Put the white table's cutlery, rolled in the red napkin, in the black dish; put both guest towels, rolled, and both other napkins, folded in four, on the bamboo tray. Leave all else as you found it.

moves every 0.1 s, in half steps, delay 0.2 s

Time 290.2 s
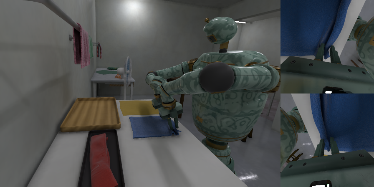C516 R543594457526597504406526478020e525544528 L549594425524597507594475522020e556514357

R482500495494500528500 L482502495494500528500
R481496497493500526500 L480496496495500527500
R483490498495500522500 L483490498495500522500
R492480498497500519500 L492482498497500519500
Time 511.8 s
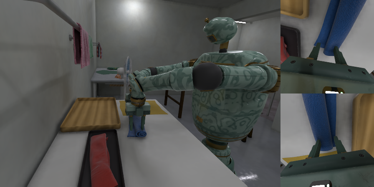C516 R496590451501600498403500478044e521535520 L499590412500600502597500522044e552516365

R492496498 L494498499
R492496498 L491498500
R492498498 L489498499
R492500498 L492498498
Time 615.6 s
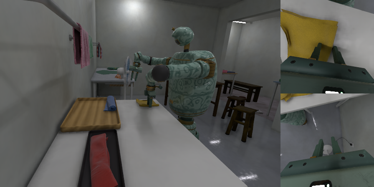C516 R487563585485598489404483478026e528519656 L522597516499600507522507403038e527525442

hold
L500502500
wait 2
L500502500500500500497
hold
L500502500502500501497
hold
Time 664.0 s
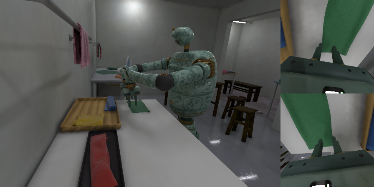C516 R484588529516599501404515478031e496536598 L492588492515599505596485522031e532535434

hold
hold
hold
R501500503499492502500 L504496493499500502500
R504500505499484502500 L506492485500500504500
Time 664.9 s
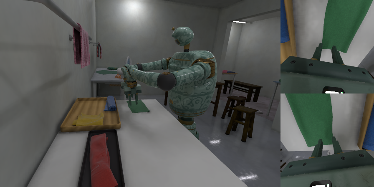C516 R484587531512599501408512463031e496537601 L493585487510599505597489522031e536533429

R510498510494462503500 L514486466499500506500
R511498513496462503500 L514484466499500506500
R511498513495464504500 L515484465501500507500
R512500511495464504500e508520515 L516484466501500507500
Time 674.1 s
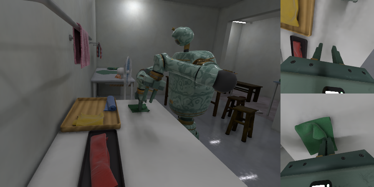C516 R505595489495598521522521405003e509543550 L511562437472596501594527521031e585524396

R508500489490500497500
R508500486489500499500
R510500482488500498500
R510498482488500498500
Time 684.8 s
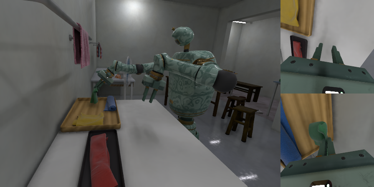C516 R420566505432571483433430477005e497535575 L511562437472596501594527522031e585524396

R464500494492508511500
R483500498
hold
R500498500
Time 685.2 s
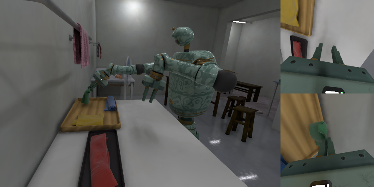C516 R411567504425564483437423485005e499535569 L511562437472596501594527521031e585524396

hold
hold
hold
hold
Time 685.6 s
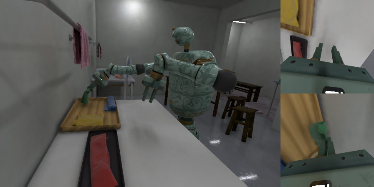C516 R411567504425564483437423485005e499535569 L511562437472596501594527521031e585524396

hold
hold
hold
hold
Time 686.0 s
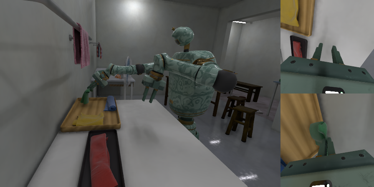C516 R411567504425564483437423485005e499535569 L511562437472596501594527522031e585524396

hold
hold
hold
R495500497498500504500
R487502495498500508500
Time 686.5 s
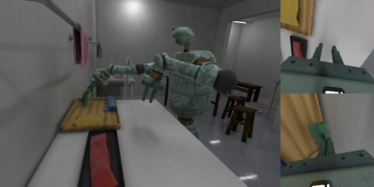C516 R411567504425564483437423485005e499535569 L511562437472596501594527522031e585524396

R479506493499500511500
R475508491498500512500
R481510492496500511500
R489516494
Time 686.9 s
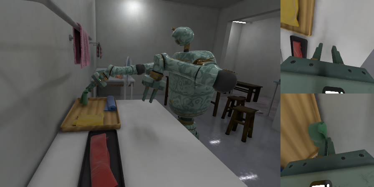C516 R408568503422560482442420486005e500535565 L511562437472596501594527522031e585524396

R503520499500500500500
R514524503502500496500
R520524504502500492500
R524522506502500488500
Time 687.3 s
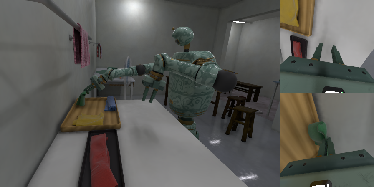C516 R406572502420557482444418487005e501537564 L511562437472596501594527521031e585524396

R528520506502500483500
R530522507502500483500
R532520508504500484500
R532518508505500482500
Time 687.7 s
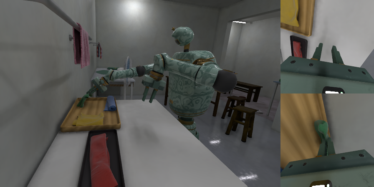C516 R412577503426565483437424486005e500539567 L511562437472596501594527521031e585524396

R533518507503500481500
R533518507502500480500
R532516508502500480500e497500510
R534516509503498481500e495500509
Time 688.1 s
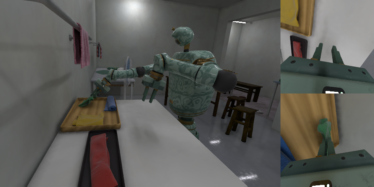C516 R418582504435574485427433483005e500541569 L511562437472596501594527522031e585524396

R535514508502498480500e498500508
R533514507502498480500e500502504
R527510505502498483500
R519508506502500488500
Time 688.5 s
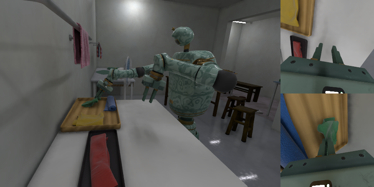C516 R426585506447583485419445482005e500541571 L511562437472596501594527522031e585524396

R510504503499500493500
R504500502499500497500
hold
hold
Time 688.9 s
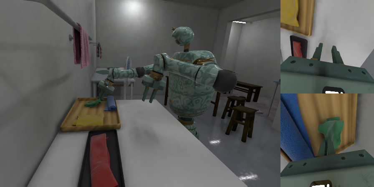C516 R429587507454587485415451480005e500541572 L511562437472596501594527522031e585524396

R501502498
R501508498
R498512499501500498500
R498514499
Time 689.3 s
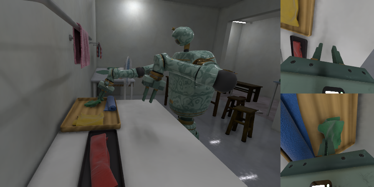C516 R429588507454587486415452481005e500542571 L511562437472596501594527522031e585524396

R499514497
R499516497
R499512497
R498508499501500498500
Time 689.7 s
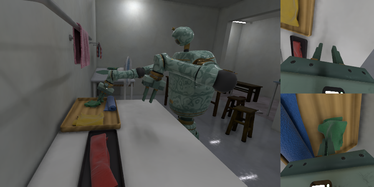C516 R428591506454588486414452480005e501542569 L511562437472596501594527522031e585524396

R500504500
hold
hold
hold
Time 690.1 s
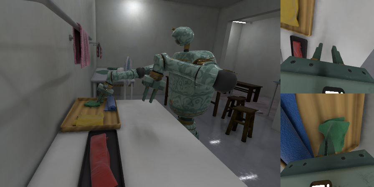C516 R428593506455588486414453480005e501542568 L511562437472596501594527521031e585524396

hold
R502498501500500500527
R502496501
R504494502
R506492501
R506488501499500502500
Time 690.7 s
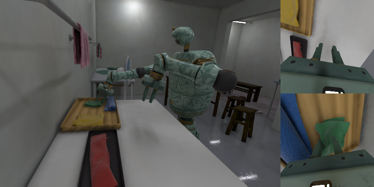C516 R428592506455588486414453480032e501542568 L511562437472596501594527522031e585524396

R508482502
R510478503
R511476501499500502500
R513474500498500504500
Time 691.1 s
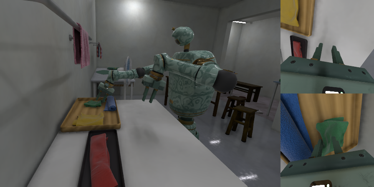C516 R430589506454588486414452480032e500542571 L511562437472596501594527522031e585524396

R517470502500500504500
R522464501499500506500
R528460499497500510500
R530458498497500510500
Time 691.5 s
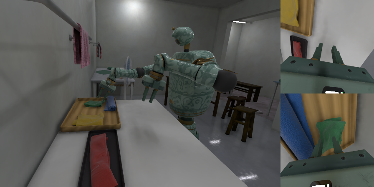C516 R433583507452587486416450480032e499543576 L511562437472596501594527522031e585524396

R530458500499500511500
R529456497499500511500
R529458497497500510500
R523466499498500508500e495490513
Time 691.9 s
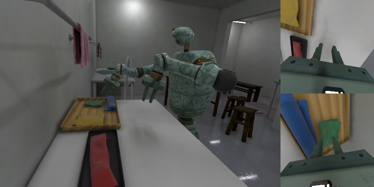C516 R439574507445582484420443481032e498543581 L511562437472596501594527522031e585524396

R516476500499500506500
R510486499
hold
hold
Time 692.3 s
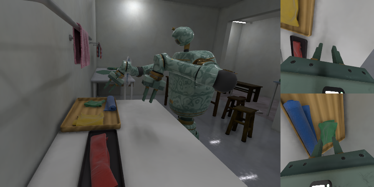C516 R444568506441579483423438482032e498542583 L511562437472596501594527522031e585524396

hold
B500503500
B502512500
B504524500
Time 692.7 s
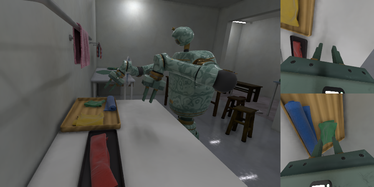C516 R444568506441579483423438482032e498542583 L511562437472596501594527521031e585524396

B505536500
B507544500
B508550500
B508553500
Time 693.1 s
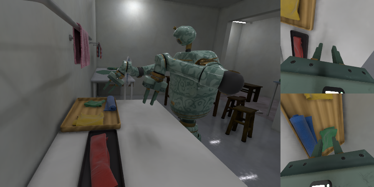C516 R445568491441579483423438482032e499542569 L512562422472596501594527521031e586524381

B508553500
B507548500
B506541500
B505531500
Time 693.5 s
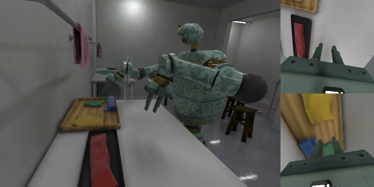C516 R447568468441579483423438482032e500542546 L514562399472596501594527522031e588524359

B503520500
hold
hold
hold
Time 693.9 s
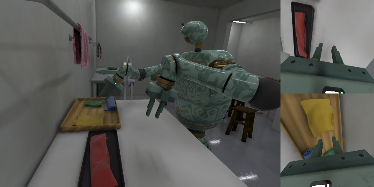C516 R447568459441579483423438482032e501542536 L514562389472596501594527522031e589524349

hold
hold
hold
hold
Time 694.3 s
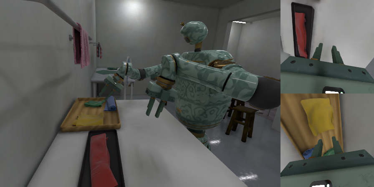C516 R447568459441579483423438482032e501542537 L514562390472596501594527522031e589524350

hold
hold
R497500505504494502493 L487500507496506503493
R493500512509488505500 L471502516494514506500
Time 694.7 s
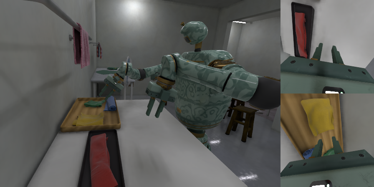C516 R447568459441579483423438482032e501542537 L514562390472596501594527522031e589524350

R489502519515482506493 L454504523491524509493
R486502522519478508500 L441504529487530511493
R485502524520474509493 L435504531487532511493
R484504525520474509500 L433504532486532513493
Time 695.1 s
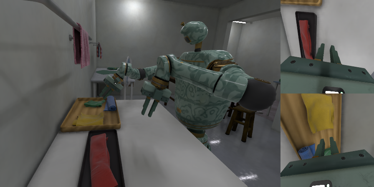C516 R445568463439578483429437467018e501541540 L505563395466594500594533504017e580527352

R487504525520474509496 L434504533486532513495
R487502525519474511500 L434504533486532513497
R485502524519474511500 L434504533486532513500
R482504524520476509500 L434506533484532512500
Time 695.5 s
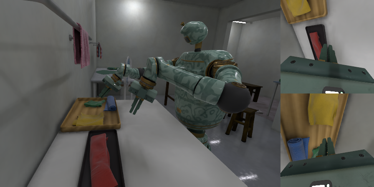C516 R442569468437576482443439444004e500540545 L490564401458591499589540478003e568531357

R479506525520476509500 L434508530483530514500
R476510528522476510500 L434510530483530514500
R470512529522476510500 L435514528482530513500
R469514528522476510500 L436516525481528515500
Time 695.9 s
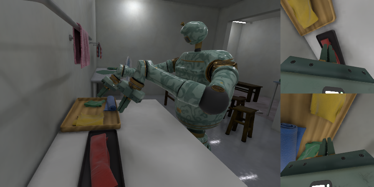C516 R437571474435574482460446426004e500539550 L475566408450587499577543454003e558536364

R468514530522476510500 L436518525481528515500
R468514530522476510500 L436518526481528515500
R469514528522476510500 L436516526481528515500
R468514530522476510500 L434516525481530515500
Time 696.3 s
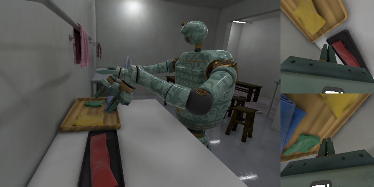C516 R429574480433572482478457412004e500539554 L461570413442582498561542433003e550540372

R468514530522476510500 L434516525481530515500
R466514529522474510500 L434518525479528514500
R466514529522476510500 L434518525479526514500
R467514527520478509500 L434518525481526515500
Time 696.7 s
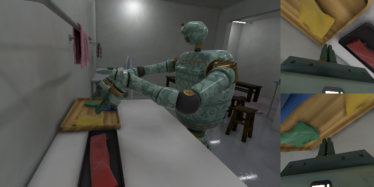C516 R422578486431570481498472404004e501538557 L446574419435576499541535416003e543543381

R466518525519480508500 L436522522480526512500
R464520524519482508500 L435524519480524512500
R463520521517482507500 L433528518480520512500
R466520520515484506500 L434530516479518509500
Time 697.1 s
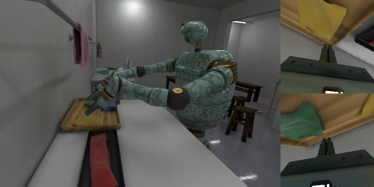C516 R413582491429568481514487402004e501538556 L432579424429570501522524405003e536543392

R473516517513488505500 L446524511483514507500
R480512512509492505500 L461514508487510507500
R490504506505496503500 L480506503
hold
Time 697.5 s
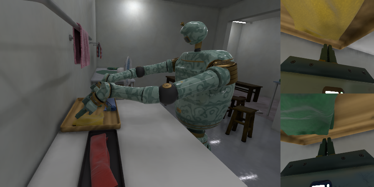C516 R407586495428567480524497403004e500538553 L420584427425567501510512401003e530542406

hold
hold
R502502501 L497504501
R501506498 L495508502
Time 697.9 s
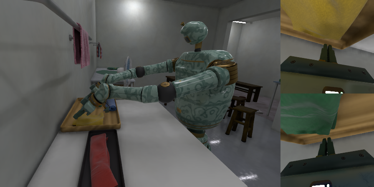C516 R406586495428567480525498403004e500538553 L419585427425566500510511401003e530542407

R499510497502502501500 L491512504498498499500
R499512497502504501500 L489514503496496500500
R499512497 L491514504
R500512500502502501500 L494512503
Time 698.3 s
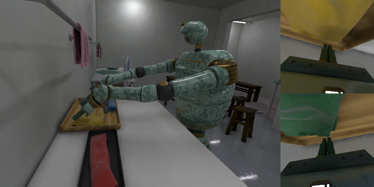C516 R406588495428567482523499403004e500539551 L417588428425566498511510401003e528541413

R500510500 L496512503
R501510498 L498512499500498500500
R501510498500500500497 L500510500
R502510501 L500508500
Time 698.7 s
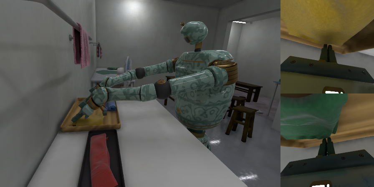C516 R406591495427567483522500403004e501541550 L416591428425566498512510401003e527541419

R502508501500500500506 L503508499
R502506501 L503506499
hold
hold
